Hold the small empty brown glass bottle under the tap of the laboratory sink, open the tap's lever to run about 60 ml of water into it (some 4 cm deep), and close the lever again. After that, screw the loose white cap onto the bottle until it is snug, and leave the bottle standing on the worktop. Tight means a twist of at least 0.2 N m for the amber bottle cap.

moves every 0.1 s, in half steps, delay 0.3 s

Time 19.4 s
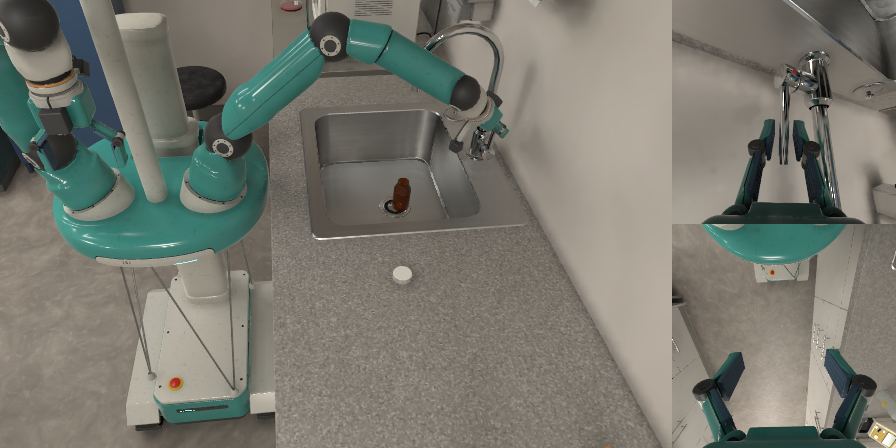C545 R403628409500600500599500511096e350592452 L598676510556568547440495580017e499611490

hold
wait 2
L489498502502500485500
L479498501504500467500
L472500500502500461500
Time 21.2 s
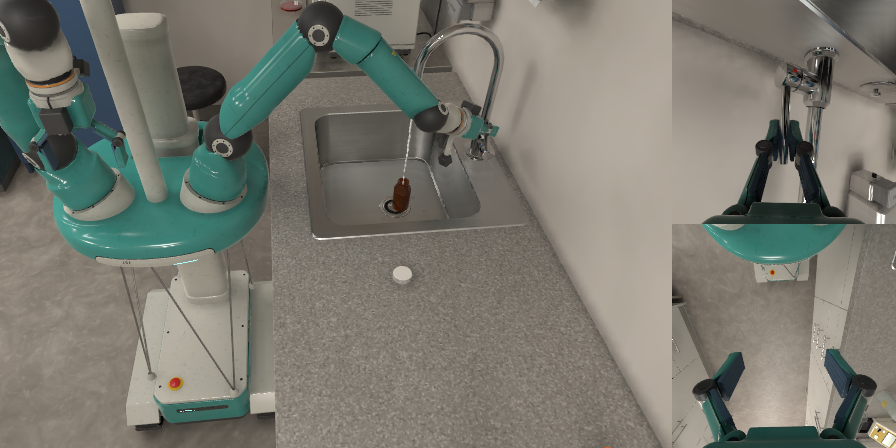C545 R403628409500600500599500511096e350592452 L594676509574547549441508580010e494606491

hold
hold
hold
hold
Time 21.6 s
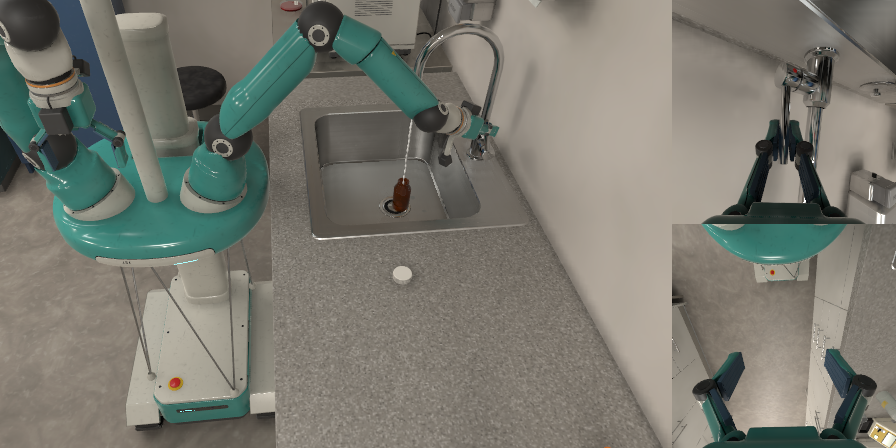C545 R403628409500600500599500511096e350592452 L594676509574547549441508580010e494606491

hold
hold
hold
hold
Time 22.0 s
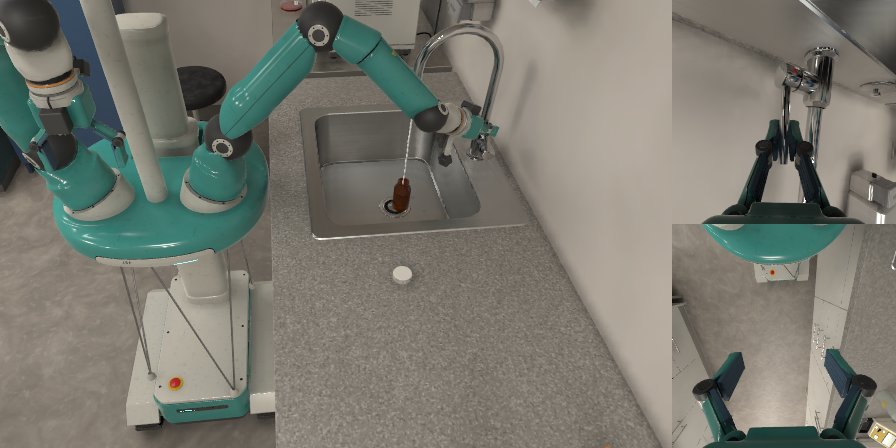C545 R403628409500600500599500511096e350592452 L594676509574547549441508580010e494606491

hold
hold
hold
L497500502
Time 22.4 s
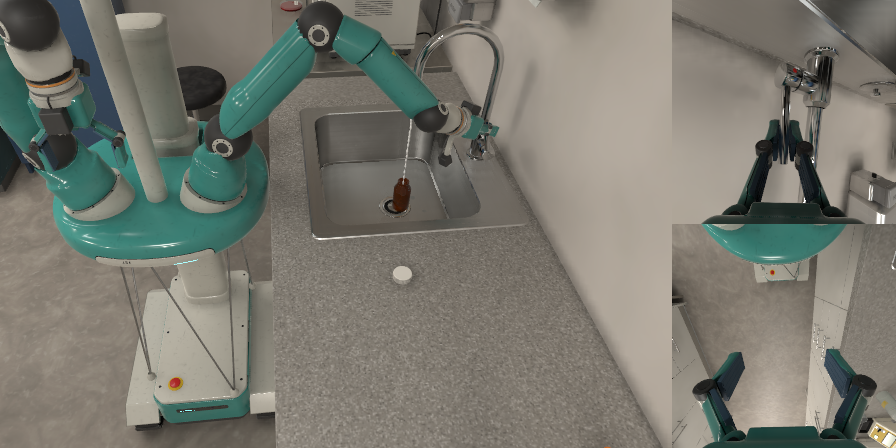C545 R403628409500600500599500511096e350592452 L594676509574547549441508580010e494606491

L502498503496498512500
L509498504494498525500
L520496506495500531500
L527496507497500534500
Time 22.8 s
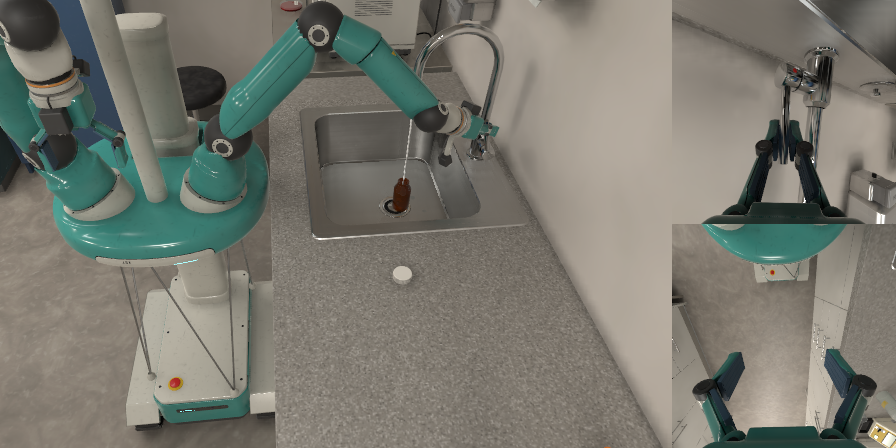C545 R403628409500600500599500511096e350592452 L594676509574547549441508580010e494606491

L529498506498500536500
L527500507497500534500
L519500505499502522500
hold
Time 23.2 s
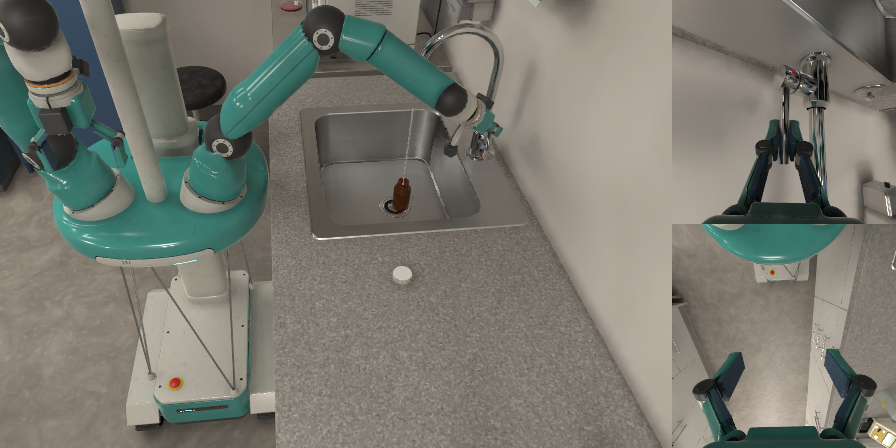C545 R403628409500600500599500511096e350592452 L597676510560565547439498580010e497609491

hold
hold
L511498503505500497500
L508498502506502491519
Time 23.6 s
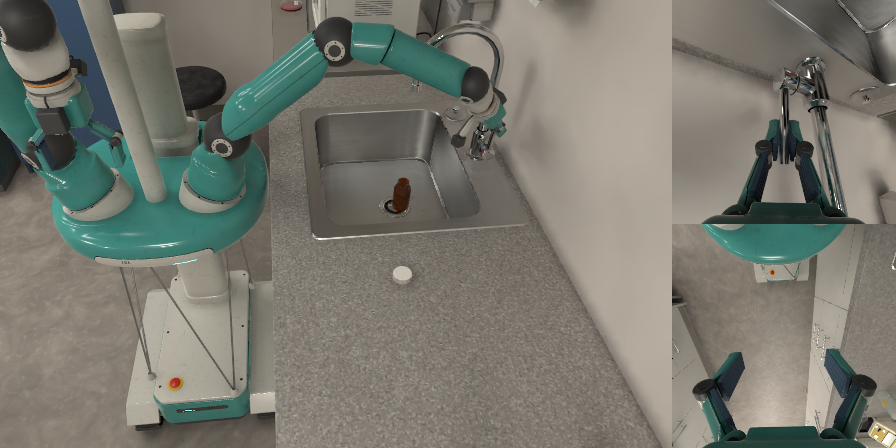C545 R402628409500600500599500511096e350592452 L599676510549575544440492580011e502614491

hold
hold
hold
L498498501502498499500
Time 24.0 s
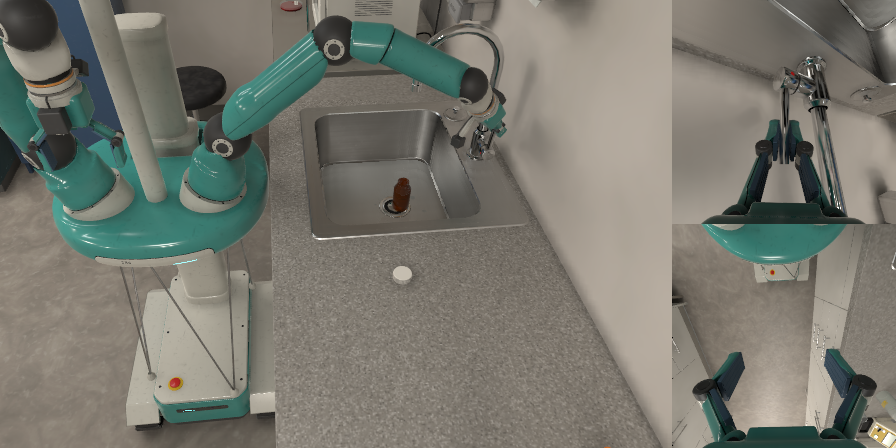C545 R402628409500600500599500511096e350592452 L599676510551573545441493580010e501613491

hold
L497494499
L488484491501500497500
L472470482500500496540
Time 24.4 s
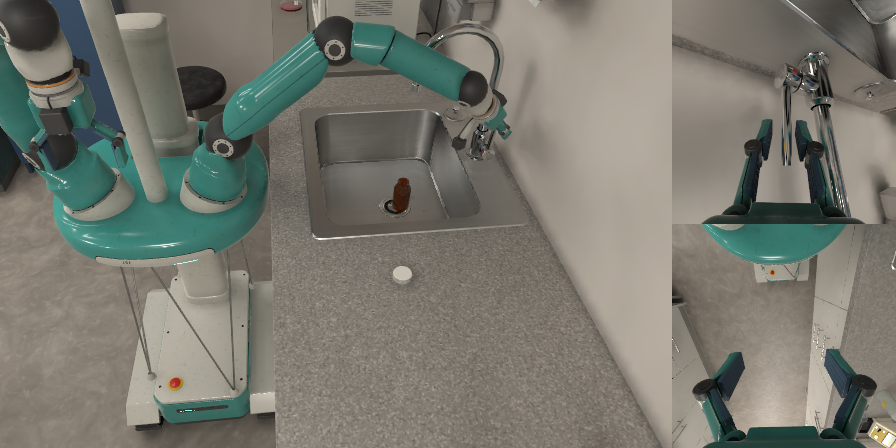C545 R403628409500600500599500511096e350592452 L600676510552572546441492580030e501613490

L449460470500498496540
L428462466500496496540
L414494475496492498540
L408530488492488502535
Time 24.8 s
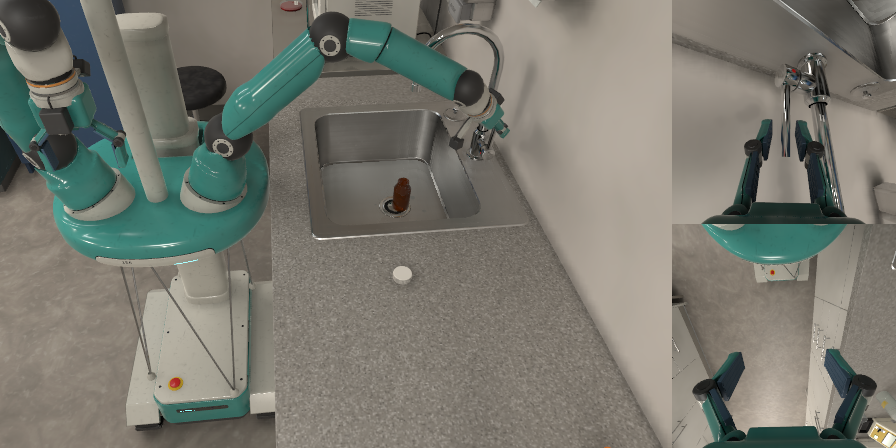C545 R403628409500600500599500511096e350592452 L598675509553571546440493580030e498610490

L409550497490486506500
L410556498491486508500
L412562502491484508500
L419570505490484506500
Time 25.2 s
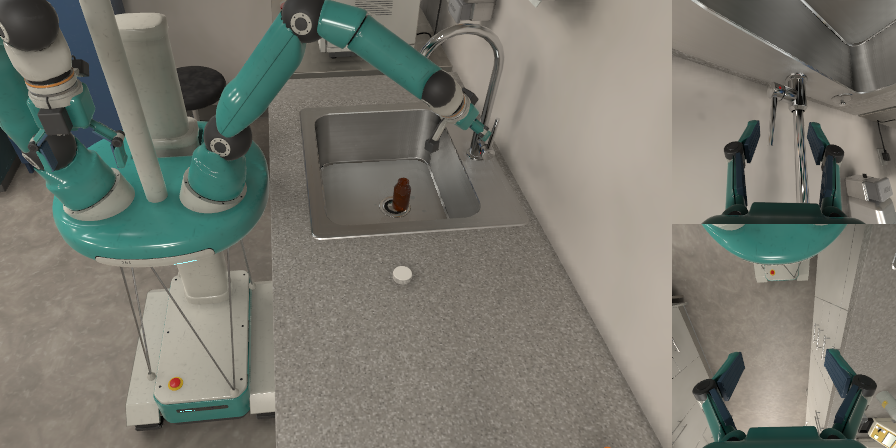C545 R403628409500600500599500511096e350592452 L579672502553571547436496577068e486600490

L430578512490484506500
L440584517491486508500
L450590521491486508500
L458592523490486506500
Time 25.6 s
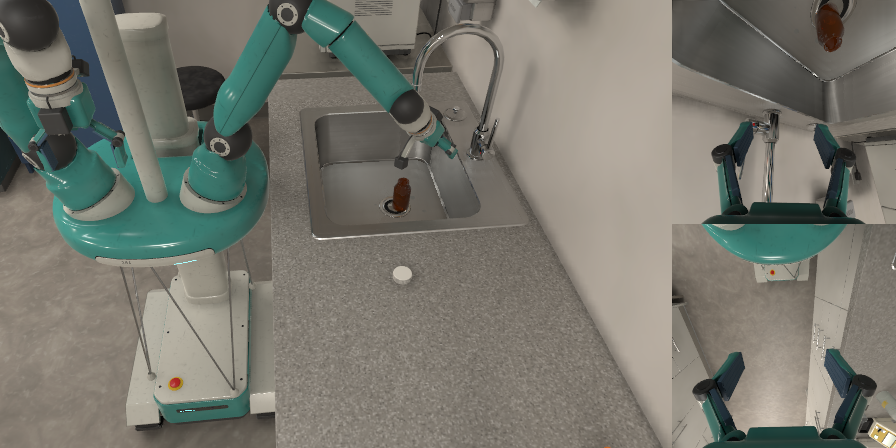C545 R403628409500600500599500511096e350592452 L563684502545575547429498571076e481597491

L464594526491486505500
L466590525492486507500
L472572519494490506500
L479550515495494503500
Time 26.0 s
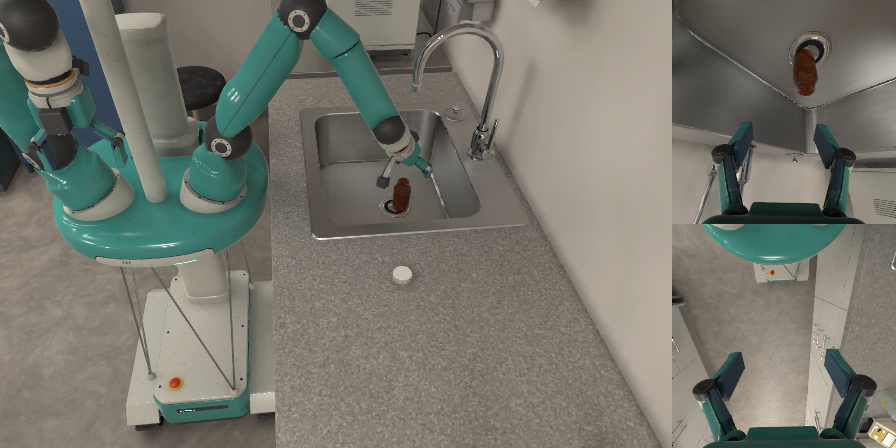C545 R403628409500600500599500511096e350592452 L551703506537581546422500563076e486601491

L489524509
L497506502498498501500
hold
hold
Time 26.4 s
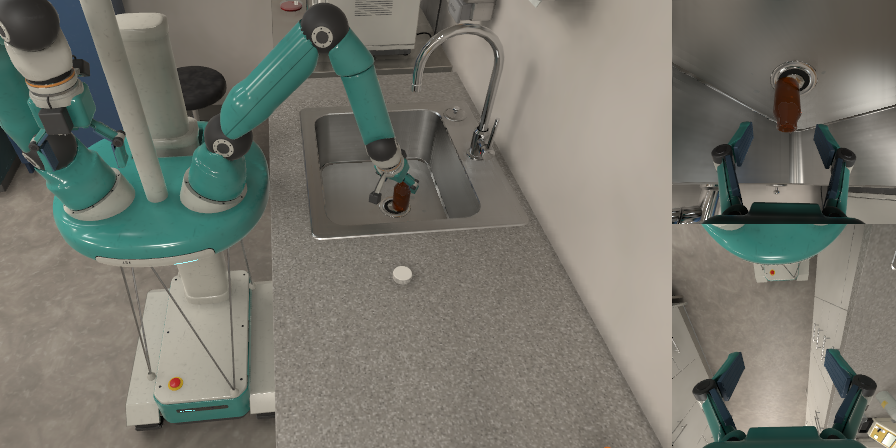C545 R403628409500600500599500511096e350592452 L544721511530584545417500556076e495608492

L508516509
L514536519
L519550528
L519554531
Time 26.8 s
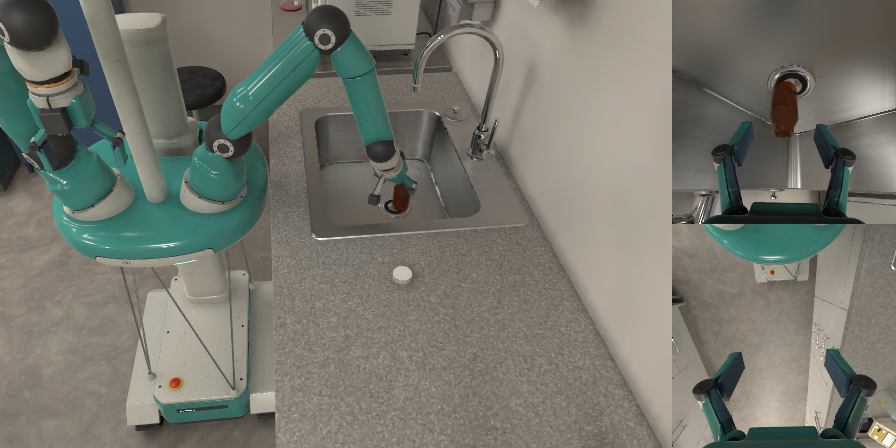C545 R403628409500600500599500511096e350592452 L543723511529585544416500555076e496608492

L517550527
L513540522
L508522514
hold
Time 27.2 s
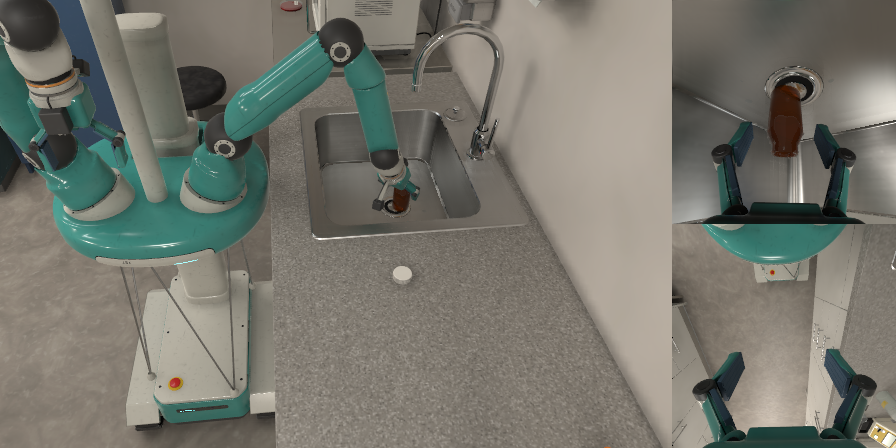C545 R403628409500600500599500511096e350592452 L547733517528585544416499555076e504617494

hold
L500498500500500500460
L500498500500500500460
L500498500500500500460
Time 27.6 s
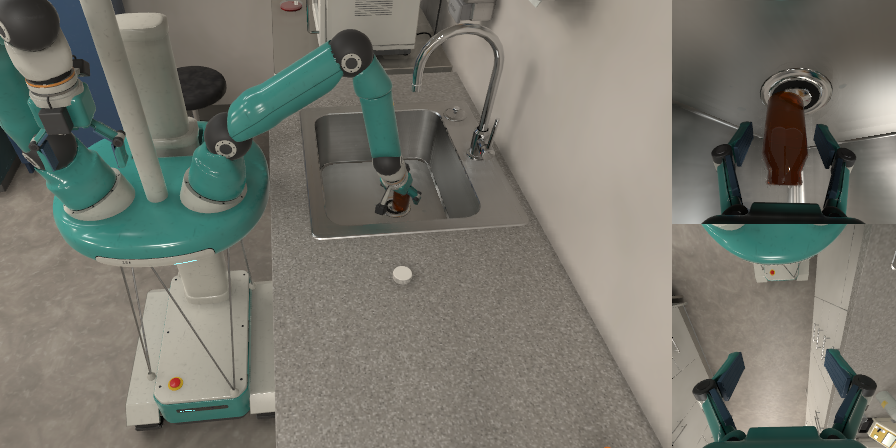C545 R403628409500600500599500511096e350592452 L549739520529585544416500555076e508622495

L500496500500500500460
L500498500500500500460
L500498500500500500460
L500498500500500500490
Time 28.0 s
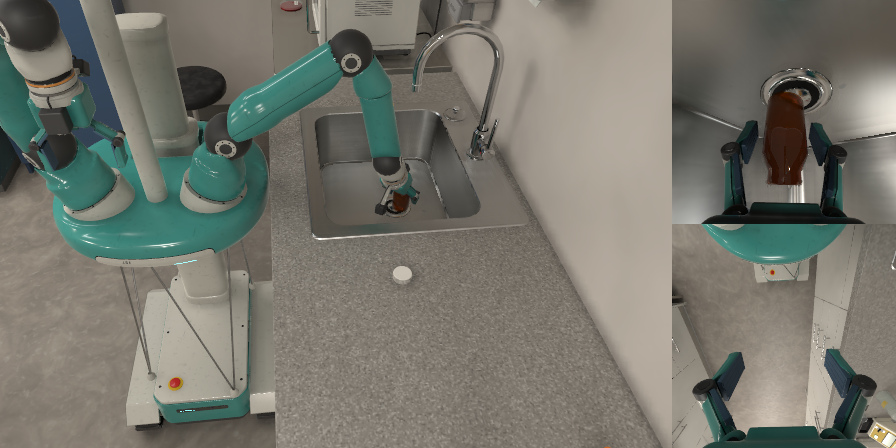C545 R403628409500600500599500511096e350592452 L549739520529585544416500555059e508622495

L500498500500500500490
L500496500500500500490
L500484500
L500468500
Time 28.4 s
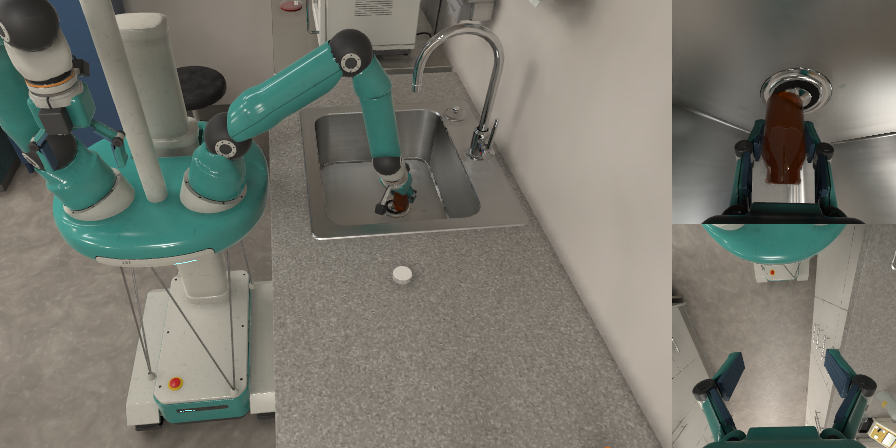C545 R403628409500600500599500511096e350592452 L549739520529585544416500555045e508622495

L500448500
L500436500
L500442500
L500458500
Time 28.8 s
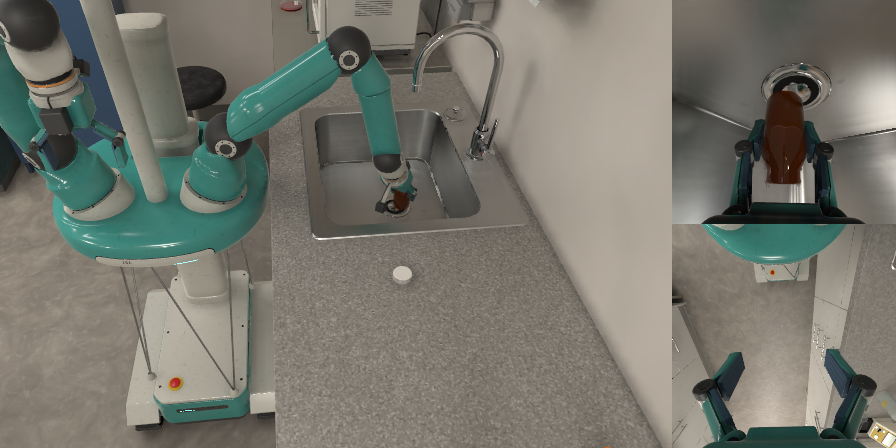C545 R403628409500600500599500511096e350592452 L549736520529585544416500555045e506619495

L500478500
hold
hold
L495476491
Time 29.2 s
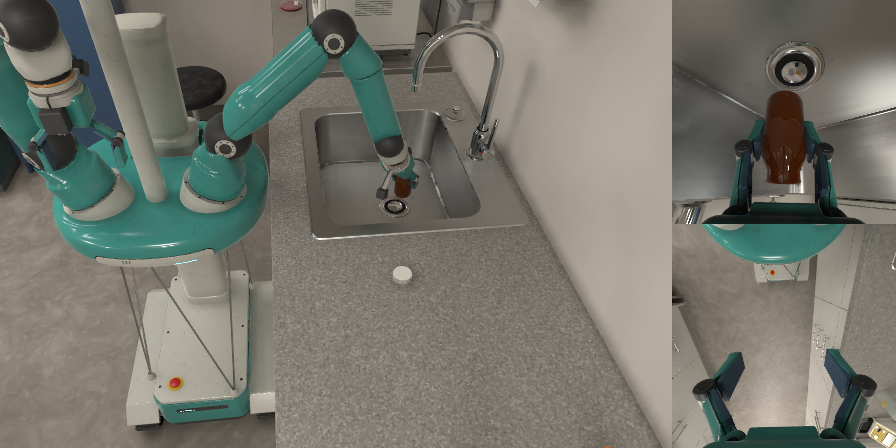C545 R403628409500600500599500511096e350592452 L549725520529585544416500555045e499611495

L490452480
L485426467
L482410459
R502504496499492498500 L481402453500500500500
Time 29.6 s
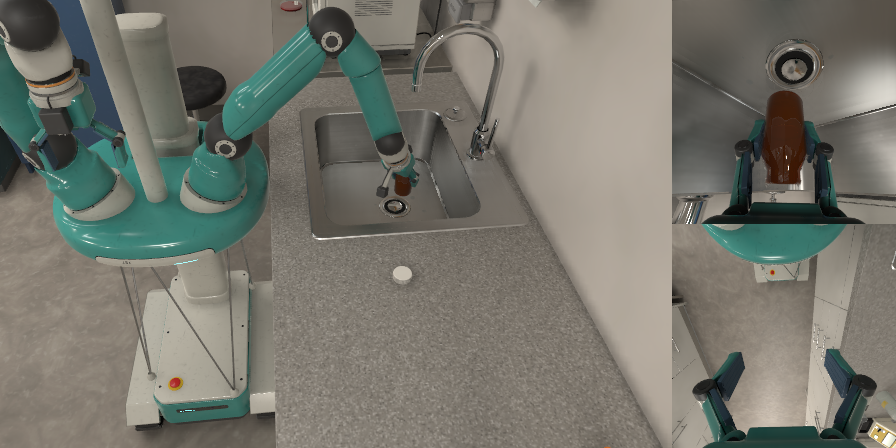C545 R403628409500600500599500511096e350592452 L549722519529585545416500555045e497610494

R506512491496484498500 L480402451
R511520487492476495500 L478406448
R514526485491468494500 L474412441
R516528483491464494500 L467424431
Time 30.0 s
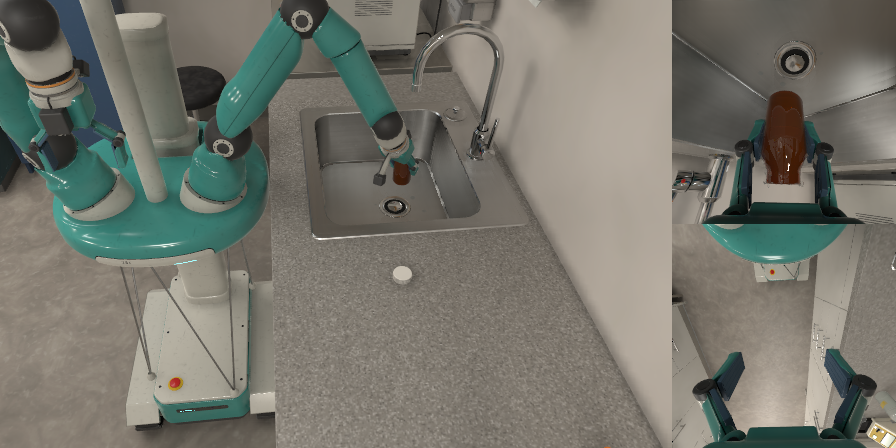C545 R403628409500600500599500513096e350592452 L545705510529585544416500555045e484599493

R516528483491464494500 L461440421
R517528485491466494500 L458460411
R517528485490466492500 L455478406
R516526483490464492500 L453490402
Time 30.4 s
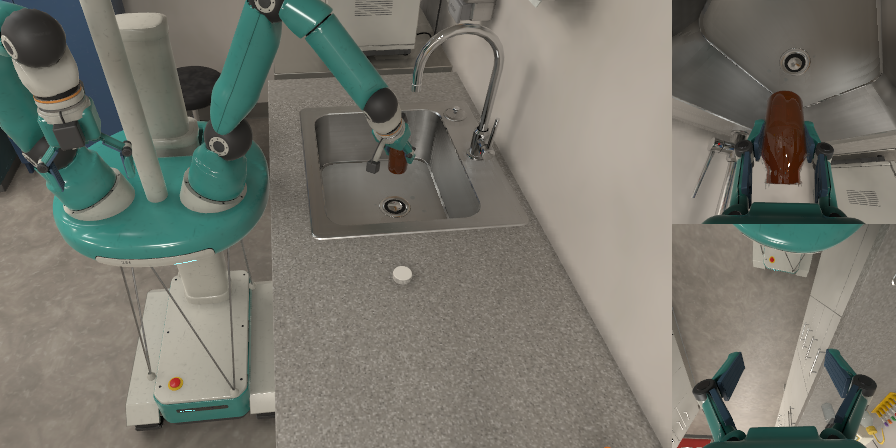C545 R405633406504600495595498531096e348592452 L540688499529585544416500555045e470592494

R515526482491464494500 L452498401
R516528483492466491500 L452502401
R517530482491466489500 L450502402
R517530482491466489500 L450502402
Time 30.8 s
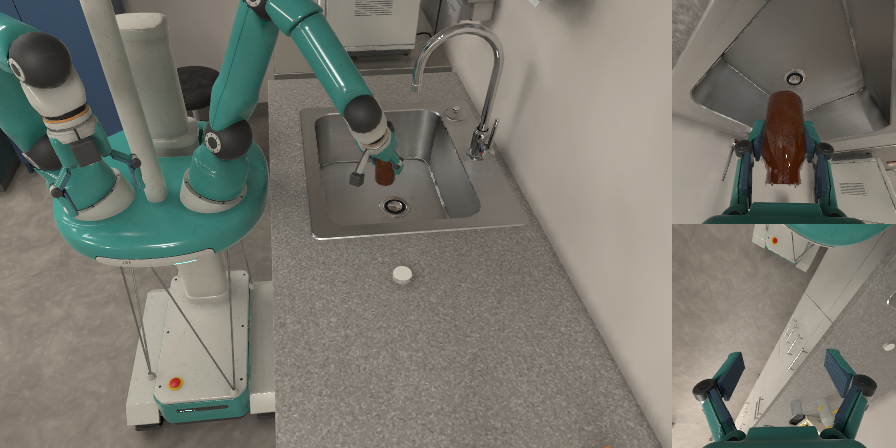C545 R409641402512599490581496559096e347592452 L529680477529585545416500555045e469592494

R517530482491468489500 L452502401
R519532481490468487500 L452502401
R518532480490468483484 L450502402
R519534481490470480500 L450502402
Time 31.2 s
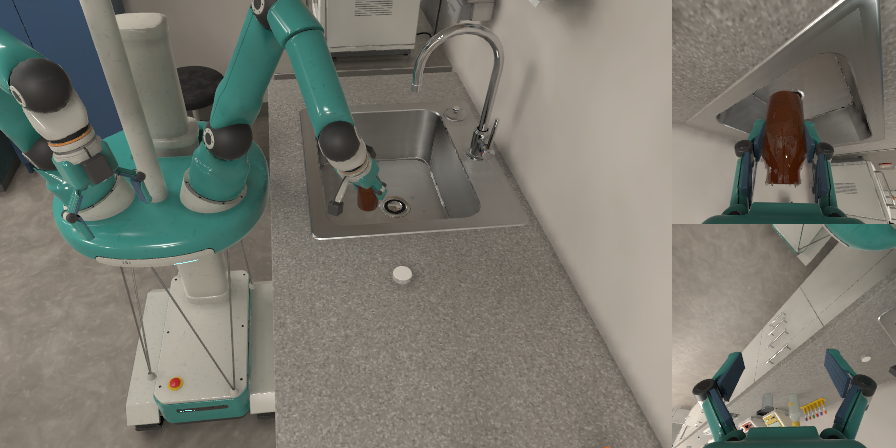C545 R413648398522597489563495578096e345592451 L518681456529585545416500555045e474594485

R521534480492470479500 L449502400
R523536479492472479500 L452502401
R521536480493474476500 L452502401
R521536480493474474500 L450500402
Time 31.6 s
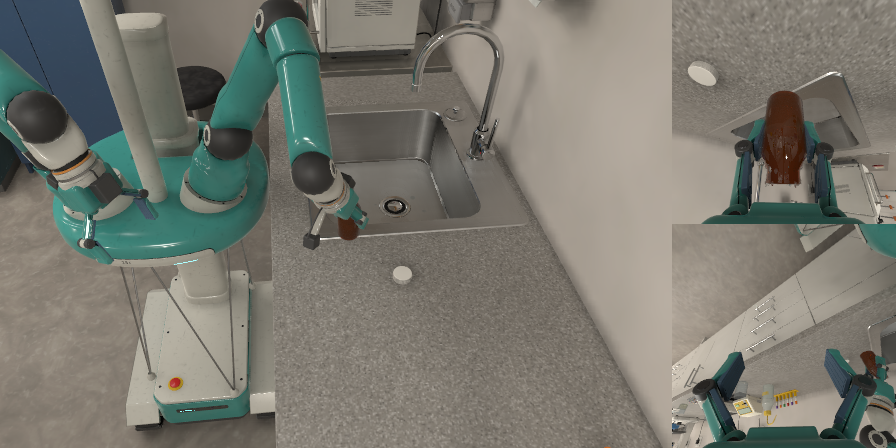C545 R417655394535593489542495591095e344593448 L508682435529585545416500555045e476598471

R521534480492476472500 L450500402
R521534480493478469500 L450502402
R521534480495480468500 L452504405
R521534480495480468500 L455518410
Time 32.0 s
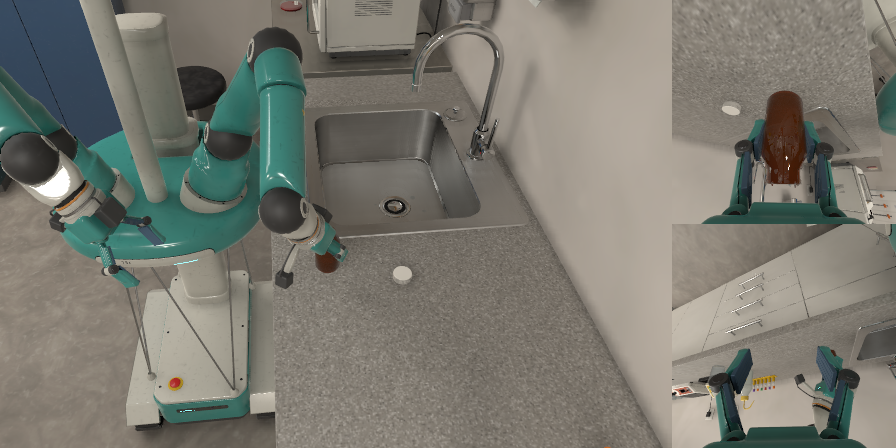C545 R422664389553585493521495598080e343596443 L497682413529585545416500555045e474604453

R521534480496480470500 L462536425
R521534480496480470500 L479550457
R522532482495482468500 L493552485
R518524487495486473500 L501542502
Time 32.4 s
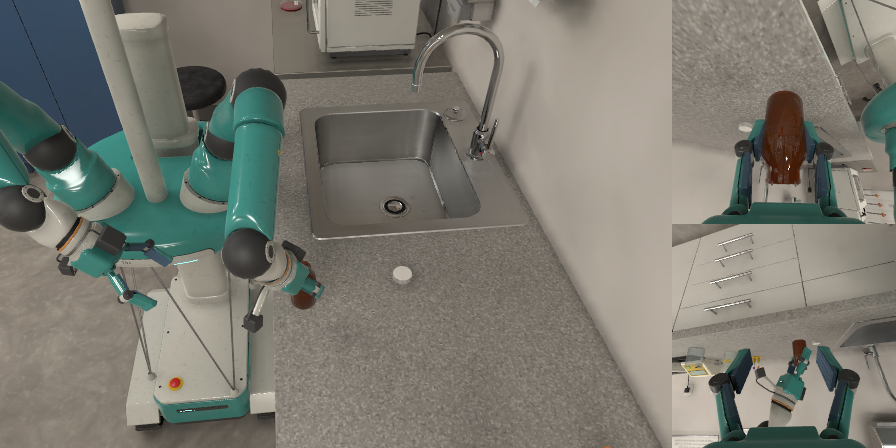C545 R427672384571570500505496600080e343601434 L486684392529585545416500555045e468614436

R511516491496490481500 L501530502
R504508495498494489500 L501514502
L499502503500500500525
hold
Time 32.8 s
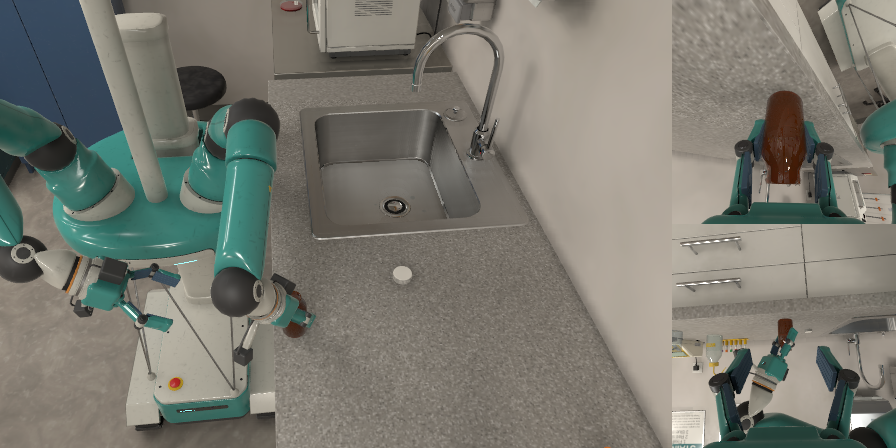C545 R431679380584554508491499600080e345609423 L483695387529585545416500555045e466621429

hold
L501498502
hold
hold
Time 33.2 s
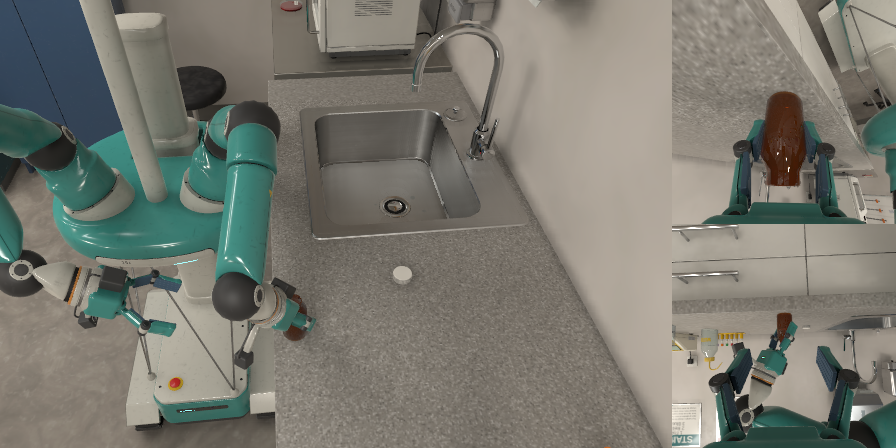C545 R432681379586550510488500599080e345611421 L483697387529585545416500555052e466622428

hold
hold
hold
R501496502
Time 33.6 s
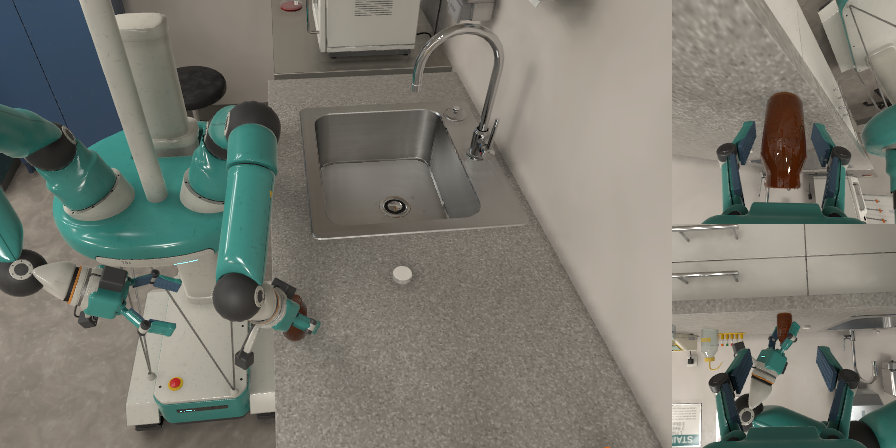C545 R432681379586550510489500599080e345611421 L483697387529585545416500555070e466622428

R499494503
hold
R499496503
hold
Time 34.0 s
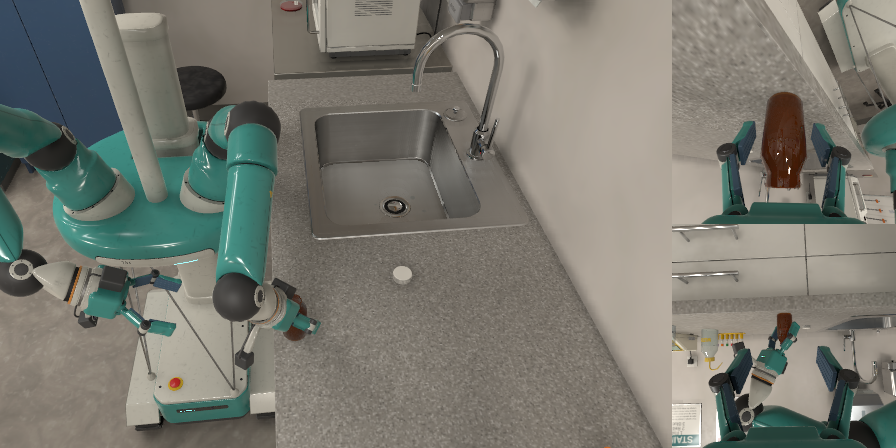C545 R432681379586550510489500599080e345611421 L483697387529585545416500555070e466622428

hold
L500474500
L499446498
L495416496
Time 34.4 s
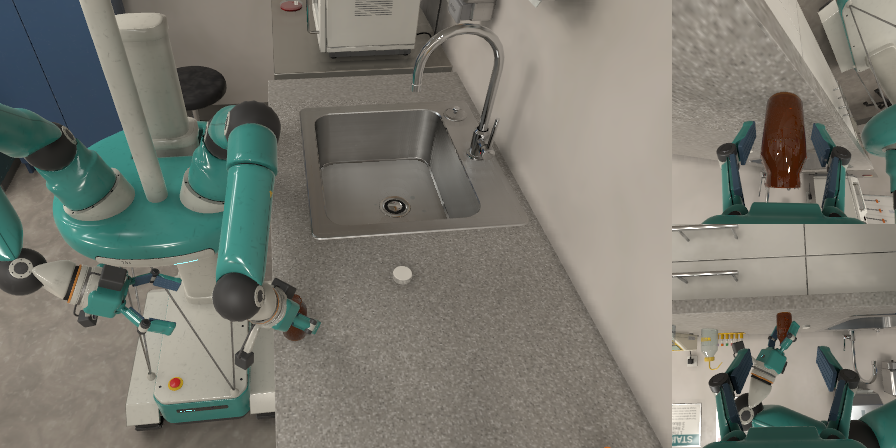C545 R432680380586550510489500599080e345611421 L483697387529585545416500555070e466622428

L499400498498502501500
L519406512496508505500
L544428530492514510500
L568462547486522515500
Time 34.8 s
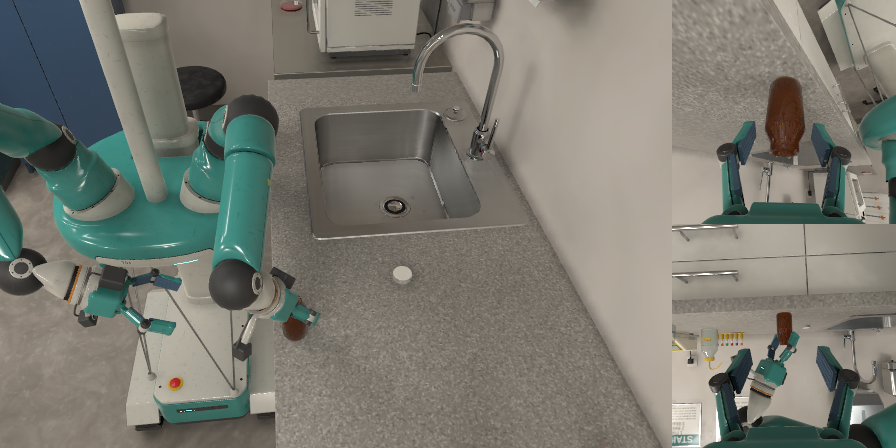C545 R432680380586550510489500599080e345611421 L483687386529585545416500555070e465619430

L582490558483526518500
L586502560483528518500
R504500502 L585504559481528519500
R521508504501500495500 L585504559482528520500
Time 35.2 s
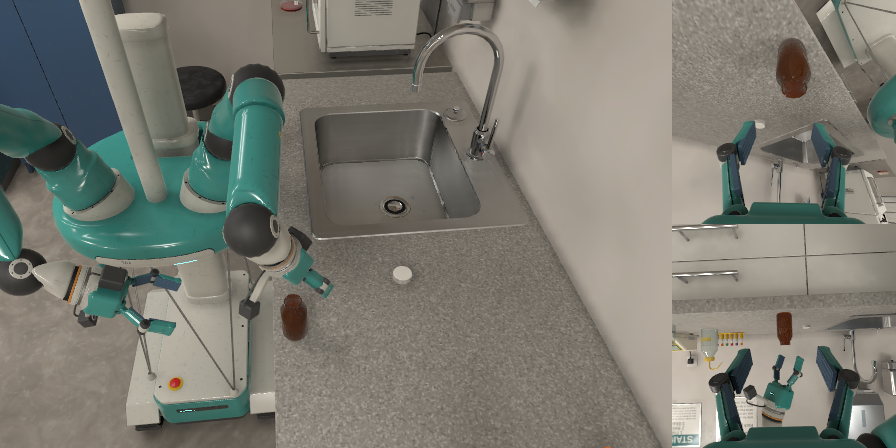C545 R432680380586550510489500599080e345611421 L489672390528588538421499561070e469610442

R545518505502500487500 L586508560482526520500
R571532509501500478500 L585524559483522518500
R589540512502500473500 L581540556484518517500
R599544513505500469500 L571558551487512517500
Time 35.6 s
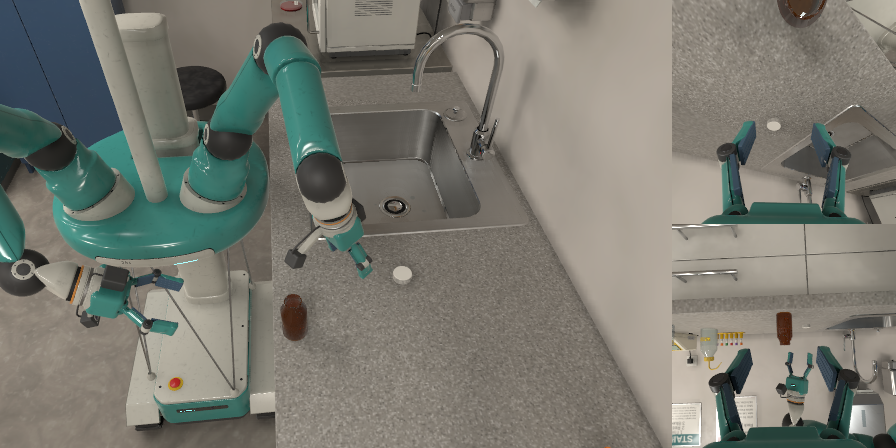C545 R433681380586549510489500599080e347612421 L508673402520596520436498577070e478602461

R596542512505500469500 L561570543489504516500
R579536511501502474500 L546562533493502511500
R556524508500502481500 L533544524495500508500
R528510504500502488500 L515520514
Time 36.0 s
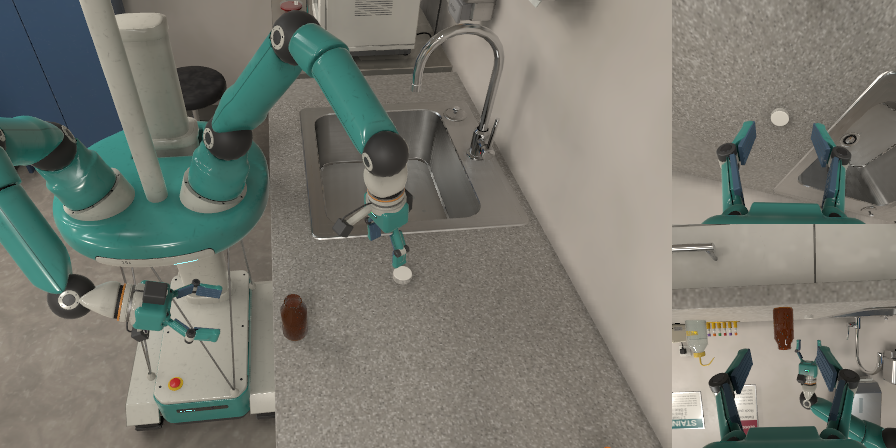C545 R452690382594532512488499599080e359623413 L527682416507600504449500586070e484603470

hold
hold
hold
R523500503500500500492 L501510495500500500490
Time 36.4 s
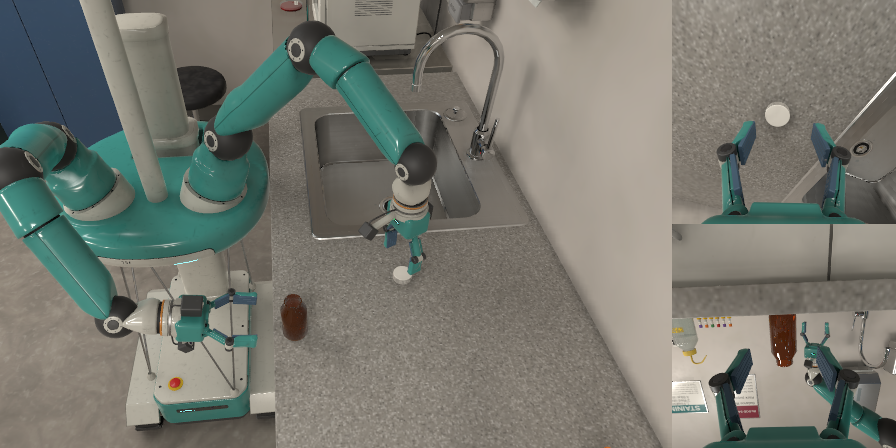C545 R465696383598518511488500599080e369634410 L535693421500600500449500586070e490607470

R545504505 L505524490
R561510508 L507534489
R565510507 L505536490
R562508509 L501534495
